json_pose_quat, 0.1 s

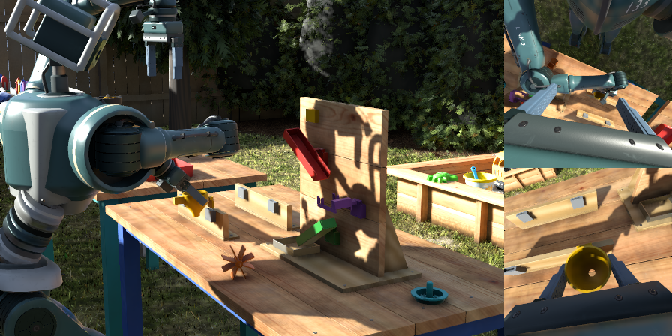R 451 113 116, 70 -12 -71, -17 -99 0, 71. L 298 3 471, 0 0 -100, 0 100 0, 110. Base. Camera -635 -1580 594, 59 78 -19, 80 -60 -1
{"right": {"position": [0.451, 0.113, 0.116], "rotation": [0.031, 0.920, -0.080, 0.382], "gripper": 0.071}, "left": {"position": [0.298, 0.003, 0.471], "rotation": [0.002, 0.000, -1.000, -0.002], "gripper": 0.110}, "base": [0.000, 0.000, 0.000]}

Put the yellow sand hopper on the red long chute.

{"right": {"position": [0.450, 0.090, 0.132], "rotation": [0.029, 0.919, -0.083, 0.384], "gripper": 0.061}}
